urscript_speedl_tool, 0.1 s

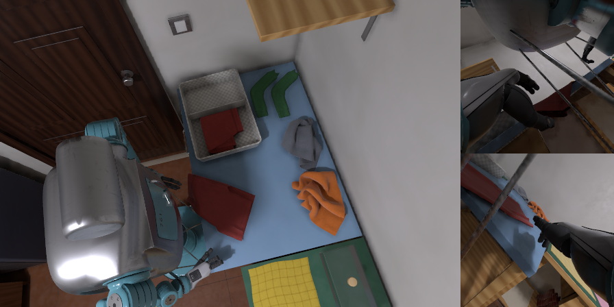R -167 1227 -7, 33 93 17, 82 -38 44, 0, tips 64 96 80, 23 81 105, 5 85 111. L -346 1246 335, 86 42 -29, -39 91 13, 72, tips 15 -3 124, 21 -90 126, 4 -90 125. Base. Camera 2044, -7 93 37, 100 7 0

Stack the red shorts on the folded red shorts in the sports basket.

speedl(in_tool([0.000, 0.000, 0.000, 0.00, 0.00, 0.00]), a=5) # right
rq_move(255) # right
set_thumb([0.000, 0.000, 0.000]) # right
set_index([0.000, 0.000, 0.000]) # right
set_middle([0.000, 0.000, 0.000]) # right
speedl(in_tool([-0.012, 0.010, 0.023, 0.34, -0.06, -0.03]), a=5) # left
rq_move(3) # left
set_thumb([0.000, 0.044, -0.005]) # left
set_index([0.000, -0.039, -0.004]) # left
set_middle([0.000, -0.042, 0.000]) # left
set_base([0.000, 0.000, 0.00])
